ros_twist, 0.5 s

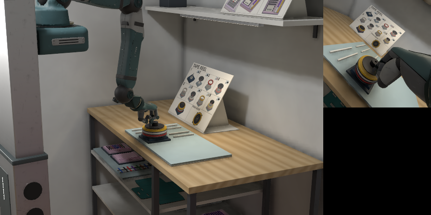R 509 128 85, 24 16 -96, 96 9 25, 0, tips 21 44 80, 17 49 124, 6 44 74. Camera -561 -1610 675, 53 81 -24, 84 -54 0

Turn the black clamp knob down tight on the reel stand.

twist: {linear: {x: 0.039, y: 0.076, z: 0.001}, angular: {x: 0.00, y: 0.01, z: 0.14}}
gripper: {position: 0.000}
thumb: {thumb_x: 0.000, thumb_y: 0.000, thumb_z: 0.000}
index: {index_x: 0.002, index_y: -0.015, index_z: -0.006}
middle: {middle_x: 0.000, middle_y: 0.000, middle_z: 0.000}
